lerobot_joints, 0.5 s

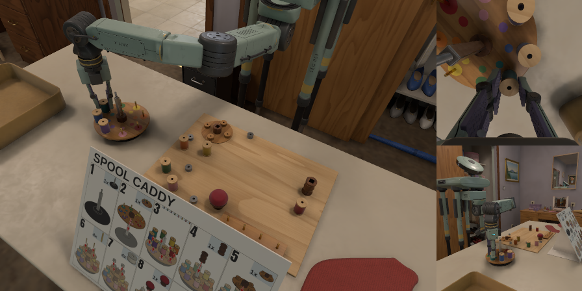R joints -3 103 92 80 77 90 51, 695 -361 72, 0 -1 -100, 79 -61 0, 26. Torso joints 593. Base. Camera 1168 325 709, -60 -32 -73, -52 85 5
{"j1.pos": -2.9, "j2.pos": 102.5, "j3.pos": 92.0, "j4.pos": 79.5, "j5.pos": 77.0, "j6.pos": 90.1, "j7.pos": 51.3, "grip.pos": 22, "t1.pos": 592.7, "forward.pos": 0.0, "left.pos": 0.0, "turn_left.pos": 0.0}

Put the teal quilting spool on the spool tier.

{"j1.pos": -2.9, "j2.pos": 102.5, "j3.pos": 92.0, "j4.pos": 79.5, "j5.pos": 77.0, "j6.pos": 90.2, "j7.pos": 51.3, "grip.pos": 30, "t1.pos": 592.7, "forward.pos": 0.0, "left.pos": 0.0, "turn_left.pos": 0.0}
